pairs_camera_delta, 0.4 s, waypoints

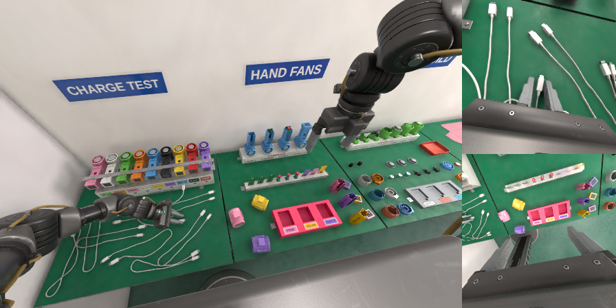R 289 -27 496, 0 65 76, 98 -14 12, 110. L -246 317 811, 61 47 64, 11 75 -65, 21. Base. Camera 837, 0 -65 -76

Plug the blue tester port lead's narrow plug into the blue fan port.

R: position x=+0 y=+0 z=+0 | L: position x=+0 y=+0 z=+0 rotation rx=+0.0 ry=-0.5 rz=-0.5 grip=-21 | base forward=+0 left=+0 turn_left=+0.0
